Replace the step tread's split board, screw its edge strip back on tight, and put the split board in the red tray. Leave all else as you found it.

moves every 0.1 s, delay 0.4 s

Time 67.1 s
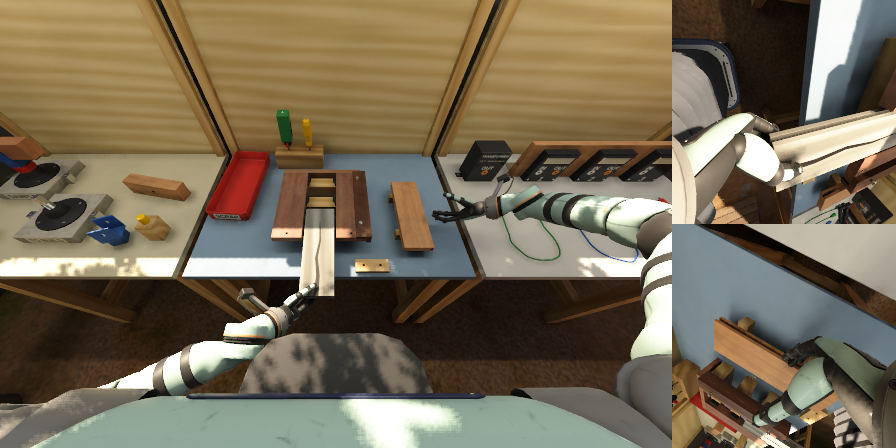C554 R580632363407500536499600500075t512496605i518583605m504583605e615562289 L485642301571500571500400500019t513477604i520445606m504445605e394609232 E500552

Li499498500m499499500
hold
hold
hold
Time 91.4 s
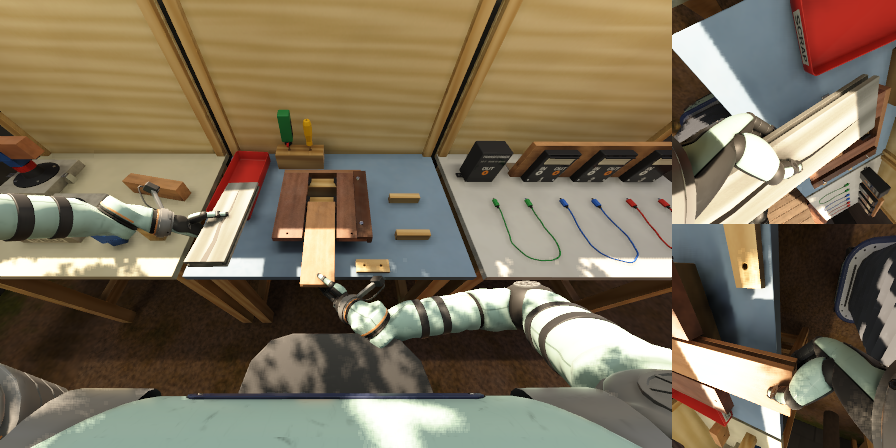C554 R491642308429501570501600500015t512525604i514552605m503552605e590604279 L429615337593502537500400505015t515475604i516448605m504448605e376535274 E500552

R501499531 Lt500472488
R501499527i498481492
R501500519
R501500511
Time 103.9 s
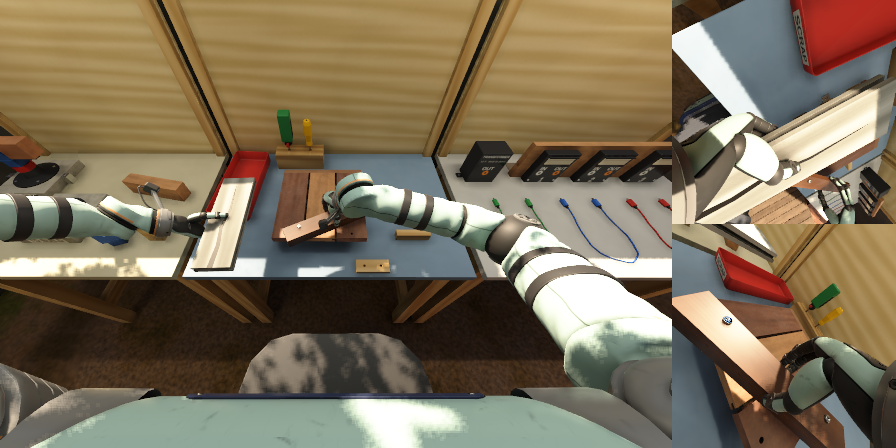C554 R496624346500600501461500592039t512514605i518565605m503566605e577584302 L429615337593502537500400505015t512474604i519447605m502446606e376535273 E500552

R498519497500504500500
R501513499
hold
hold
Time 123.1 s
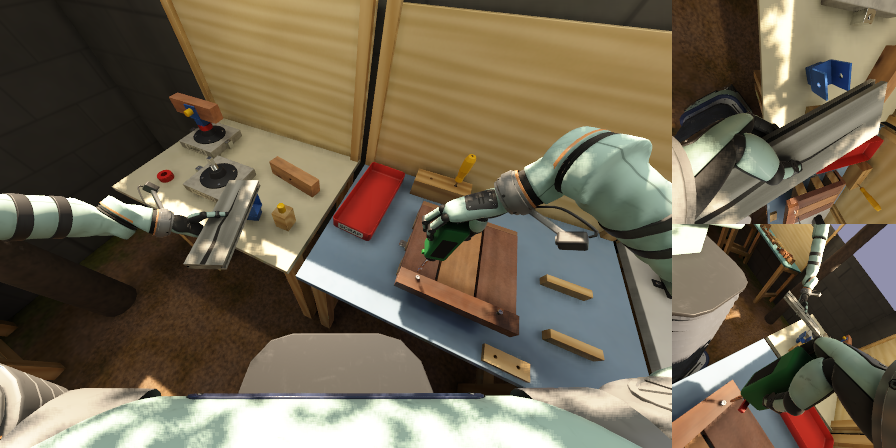C554 R551587306500600501402500522036t512515604i517563606m503563605e628571263 L429615337593502537500400505015t514475604i520447605m504447605e375535273 E500552

hold
hold
R501504500
hold
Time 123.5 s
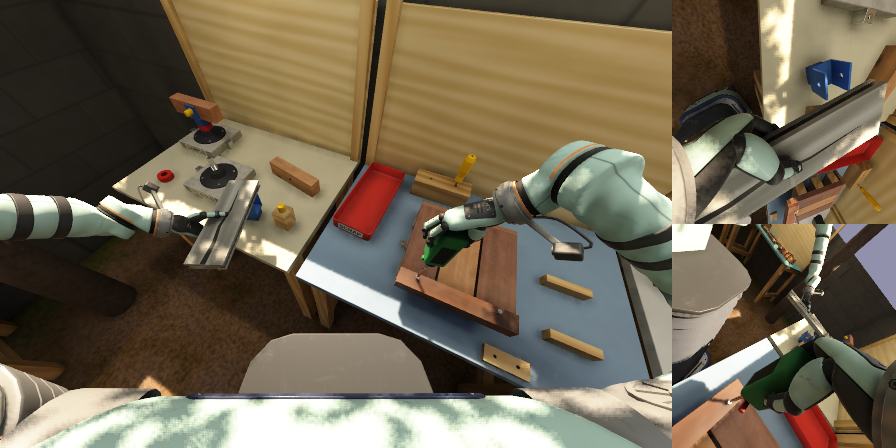C554 R552591305500600501402500522036t512515604i517563606m503563605e628574260 L429615337593502537500400505015t514475604i520447605m504447605e375535274 E500552

hold
hold
hold
R501504498
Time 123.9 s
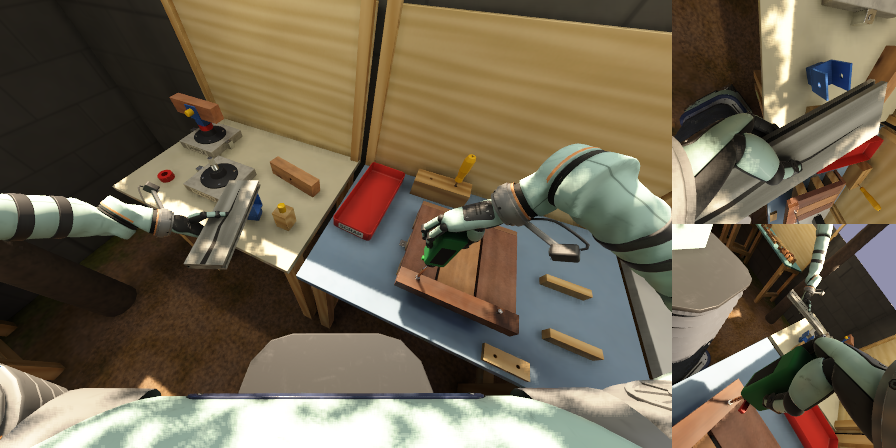C554 R552591305500600501402500522036t511514604i517563605m503563605e628574261 L429615337593502537500400504015t514475604i520447605m504447605e376535274 E500552

hold
hold
hold
R502504499
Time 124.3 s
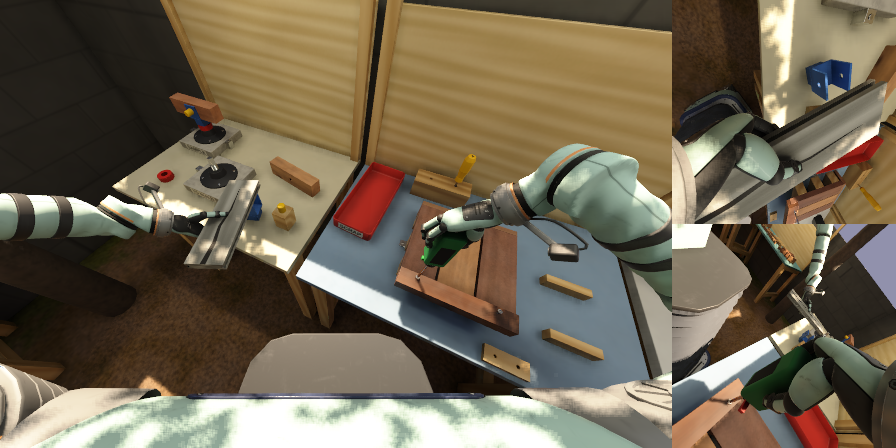C554 R552591305500600501402500522036t511514604i517563605m503563605e628574260 L429615337593502537500400505015t514475604i520447605m504447605e376535274 E500552

hold
hold
R501504499
hold
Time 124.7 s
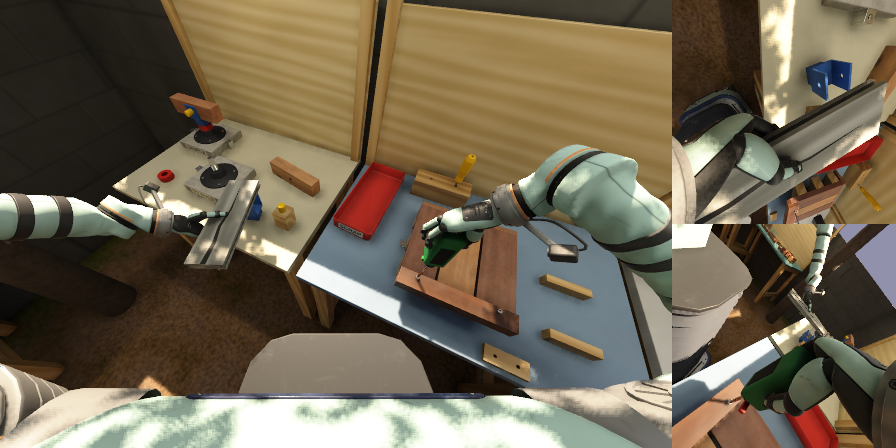C554 R552592305500600501402500522036t511514604i517562605m503563605e628574260 L429615337593502537500400504015t514475604i520447605m504447605e376535274 E500552

R501504499
hold
R502504499
hold
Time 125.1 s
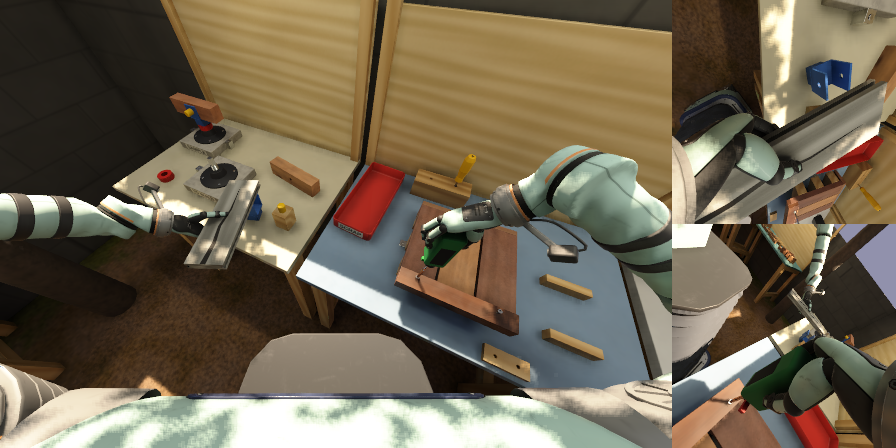C554 R552592305500600501402500522036t511514604i517562605m503563605e628574260 L429615337593502537500400504015t514475604i520447605m504447605e376535274 E500552

R501504499
R501504499
hold
R502504499
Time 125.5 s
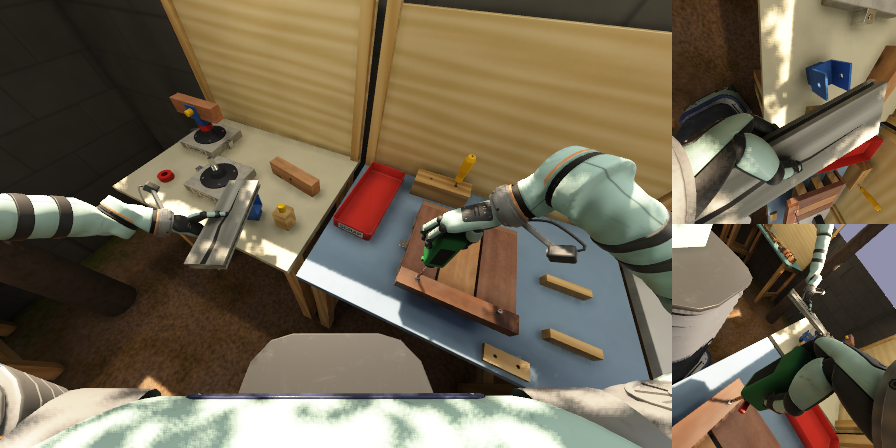C554 R552592305500600501402500522036t511514604i517562605m503563605e628575260 L429615337593502537500400504015t514475604i520447605m504447605e376535274 E500552

hold
R501504499
Rt505533490i500478494 Lt503472488
hold
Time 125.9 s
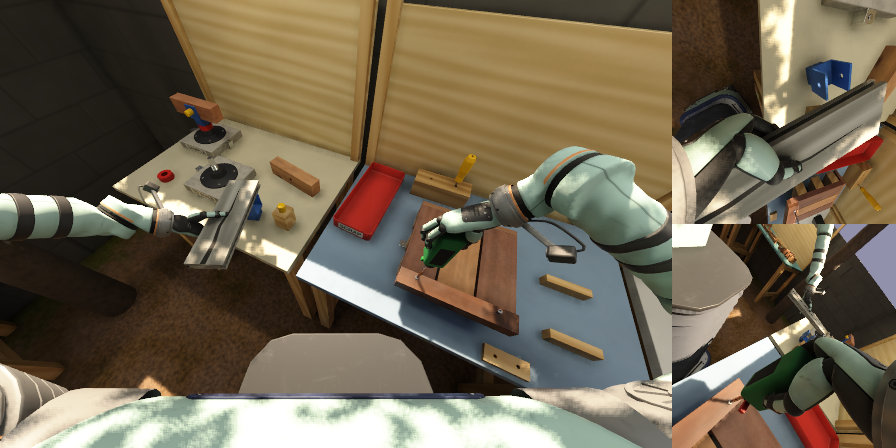C554 R552592305500600501402500522036t511514604i517562605m503563605e628575260 L429615337593502537500400504015t514475604i520447605m504447605e376535274 E500552

hold
hold
hold
R502504500t512533490i499480494m500487496
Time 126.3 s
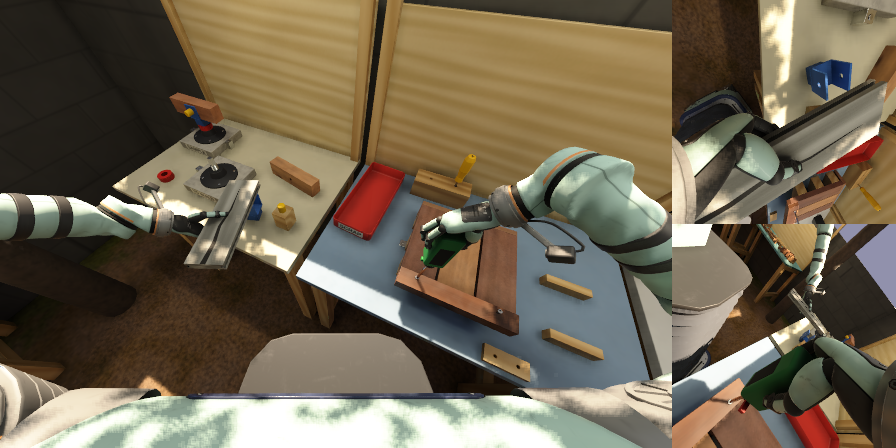C554 R552593305500600501402500522036t511514604i517562605m503563605e628575260 L429615337593502537500400504015t514475604i520447605m504447605e376535274 E500552

hold
Rt517532490
Rt519532490m499485496
Lt504472487i497524488
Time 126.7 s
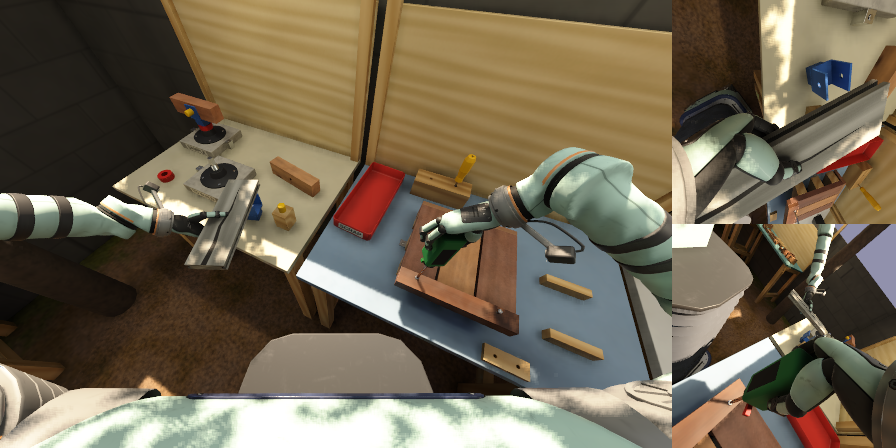C554 R552593305500600501402500521036t504515603i518561605m504565605e628575260 L429615337593502537500400504015t513475604i520447605m504447606e376535274 E500552

Rt520533490
hold
Rt521533489m498485496 Li499523489
hold
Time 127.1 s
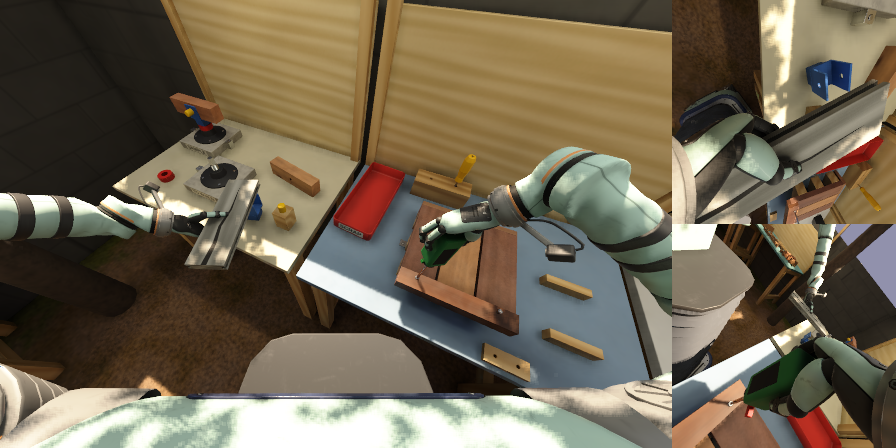C554 R552593305500600500402500519035t503515603i518561605m505565605e628575261 L429615338593502537500400504015t513475604i520447605m504447606e376535274 E500552

R503503499501501500500t522534489
R503501499501495500500t523534488
R503499499501488499500 Li497524488
R503498499500485499500
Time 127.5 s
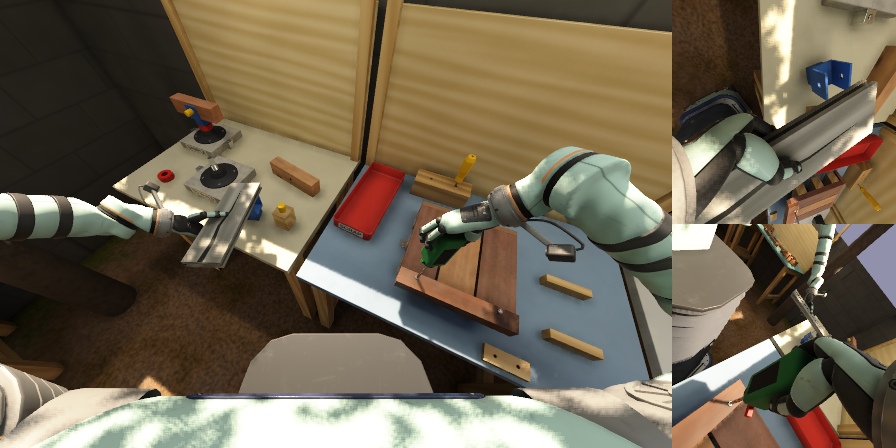C554 R552593305500600500402500519035t504515603i518561605m505565605e628575261 L429615337593502537500400504015t514475604i517447605m504448605e376535274 E500552

R502498498500485500500
R502498497500486500500 Li499523489
R502498497500487500500i499479493m499489496
R502497498500489500500t511534488
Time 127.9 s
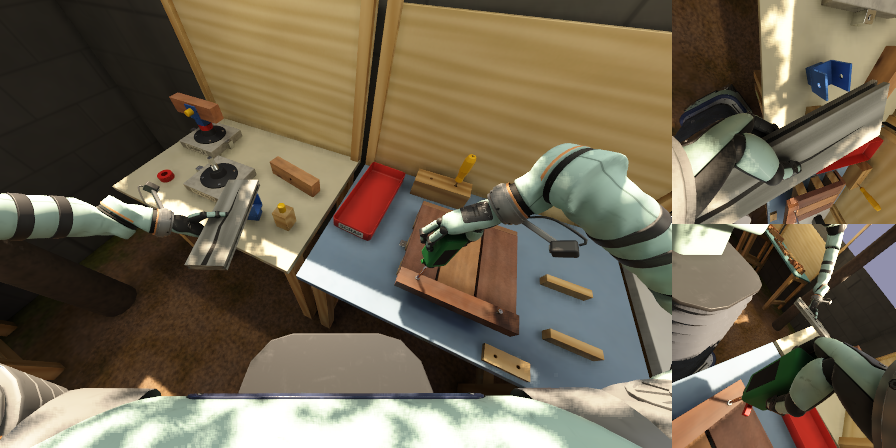C554 R552592305500600501400500508036t508514604i518561605m504565605e627575262 L429615337593502537500400505015t513475604i519447605m504447606e376535274 E500552

R502497498500490500500
R501497498500490500500t506533489m501491497
R501497498500490500500e495502508
R501496498500490500500t502532489i500477493
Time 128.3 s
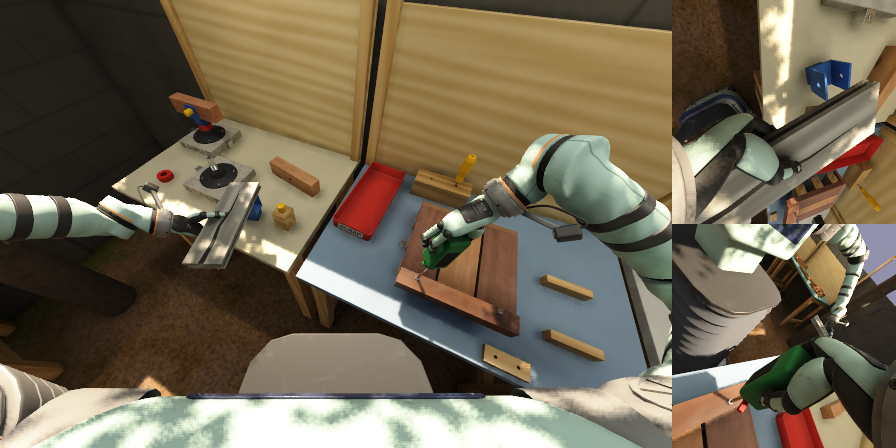C554 R552592305500600501401500483036t517514604i517562605m503562605e626573266 L429615337593502537500400505015t513475604i516447605m504447605e375534273 E500552

R501496498500490500500t499531490
R501496498501490500500 Lt502472488i501523490
R501496499500490500500t496531490
R501497499500494499500t495531490i502477493
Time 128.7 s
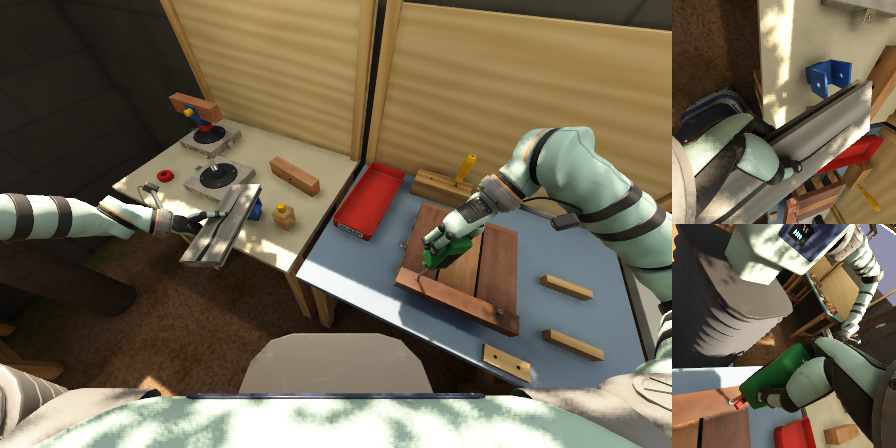C554 R552592304500600501406500467034t523515604i516563605m502561604e624573269 L429615337593502537500400505015t514474604i516447605m504448605e375535273 E500552

R501498499500498499500t494531490
R500497499500501501500
Rt495531490
R501498498
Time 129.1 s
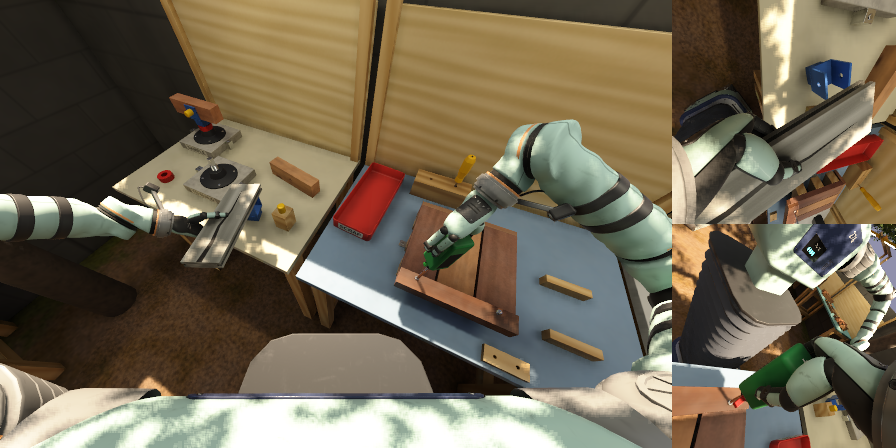C554 R552592305500600501412500452034t524516604i515563605m502561604e623573273 L429615337593502537500400504015t513475604i517447605m504448605e375535274 E500552

Rt496532489
hold
R501495498
R504486497500502500500
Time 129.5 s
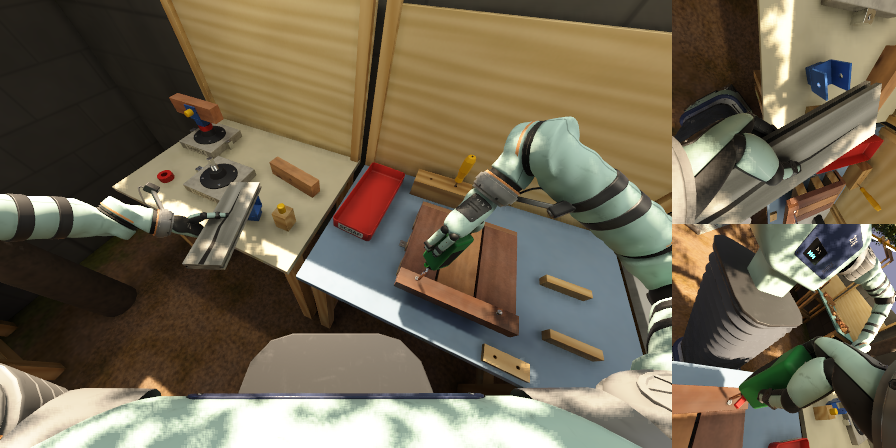C554 R552592305499600501413500451035t519515605i517563605m502562605e623572273 L429615337593502537500400505015t513475604i517447605m504447605e375535274 E500552

R511481495500507499500
R520486490500512499500
R527492487500516500500m501489497
R530494486500518500500e517492458
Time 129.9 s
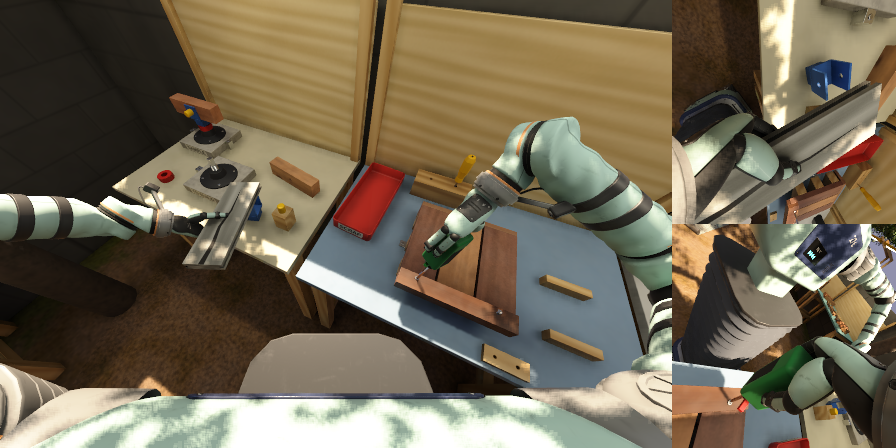C554 R553591305499600501413500451036t514515605i517563605m502563605e623572273 L429615337593502537500400505015t513475604i517447605m504447605e375535274 E500552

R530494486500518500500
R529494486499518500500
R528494487499518500500
R528494487499518499500
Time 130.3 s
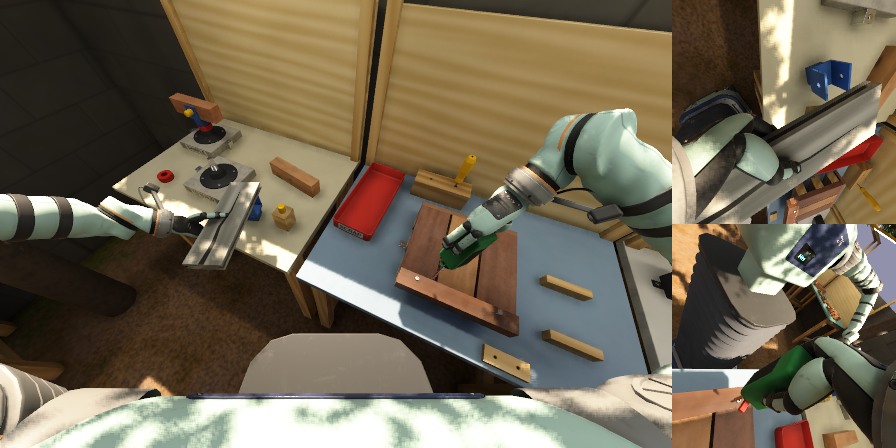C554 R561586301500600501406501467036t513515605i517563605m503563605e630566262 L429615337593502537500400505015t513475604i517447605m504447605e376535273 E500552

R529495486499518499500
R530498486500518499500
R531502486500518499500
R533508485499518500500e490521465
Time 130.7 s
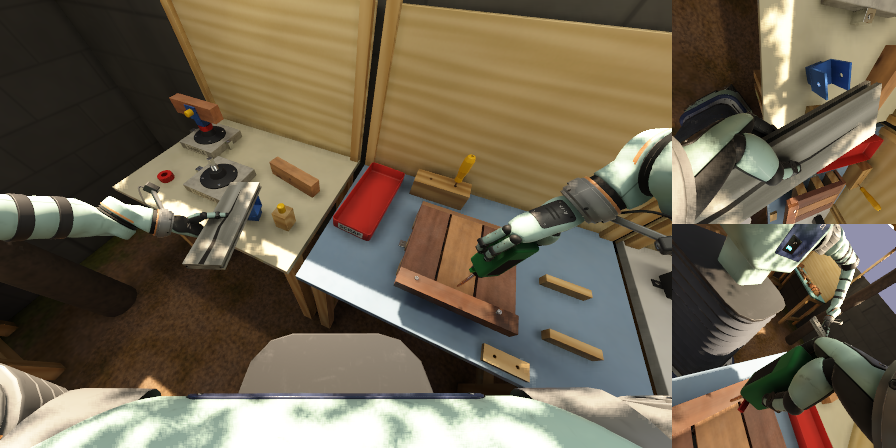C554 R573584296500600501400500494036t513515604i517563605m503564605e634563243 L429615337593502537500400504015t513475604i517447605m504447605e375535274 E500552

R529509487499515500500e490519470
R516505492e495508483
R504500497500502499500
hold
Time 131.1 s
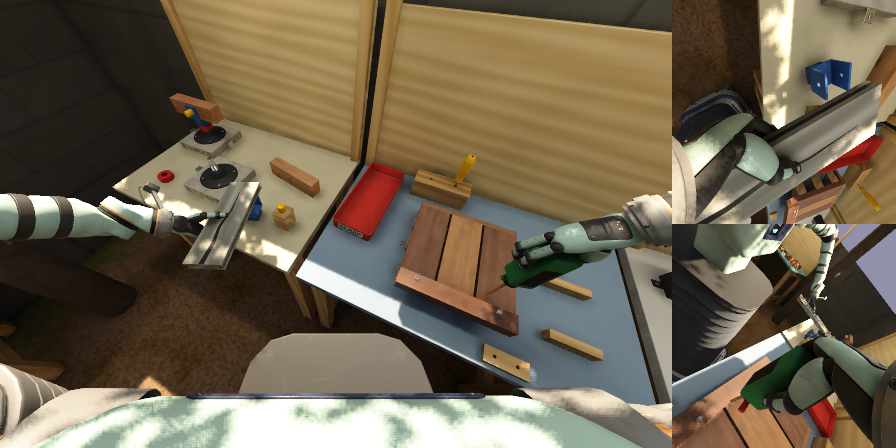C554 R586584291501600500402501522036t512515604i517563605m503564605e634566226 L429615337593502537500400504015t513475604i517447605m504447605e375535274 E500552

hold
hold
hold
hold
